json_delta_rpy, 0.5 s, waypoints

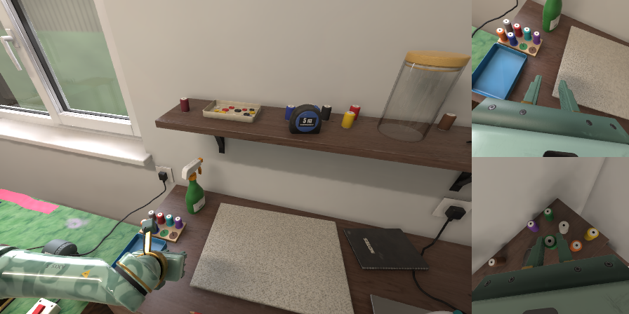R 684 -468 1314, 57 -34 -75, -51 -86 0, 24. L 378 283 946, 66 14 -74, 21 -98 -1, 34. Base. Head 18 34. Camera 125 28 1476, 79 26 -56, 31 -95 0

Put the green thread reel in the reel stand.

{"right": {"position": {"x": -132.9, "y": 77.7, "z": -13.9}, "rotation": {"roll": 0.1, "pitch": 0.3, "yaw": 8.1}, "grip": 0.16}, "left": {"position": {"x": -0.1, "y": -0.2, "z": 0.0}}, "base": {"forward": 0.0, "left": -0.1, "turn_left": 0.0}, "head": {"pan": -0.1, "tilt": 0.1}}
